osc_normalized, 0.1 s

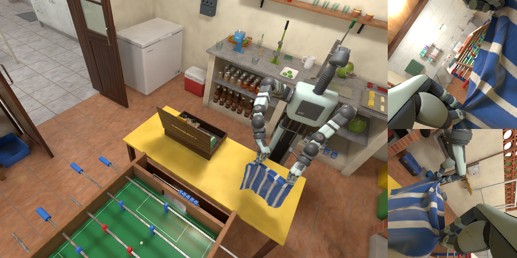R 699 -202 389, 36 -6 -93, 52 84 15, 0, tips 12 31 105, 20 38 104, 4 41 106, -11 38 102. L 723 -31 346, 36 -4 -93, -89 28 -36, 0, tips 11 -28 105, 15 -39 104, 2 -38 105, -10 -38 102. Base. Camera 1493 -278 1281, -65 -26 -71, -44 89 8

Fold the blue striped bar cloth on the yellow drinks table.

[0.000, 0.000, 0.000, 0.000, 0.000, 0.000, 1.00, 0.000, 0.000, 0.000, 0.000, 0.000, 0.000, 0.000, 0.000, 0.000, 0.000, 0.000, 0.000, 0.000, 0.000, 0.000, 0.000, 0.000, 0.000, 1.00, 0.000, 0.000, 0.000, 0.000, 0.000, 0.000, 0.000, 0.000, 0.000, 0.000, 0.000, 0.000, 0.000, 0.000, 0.000]
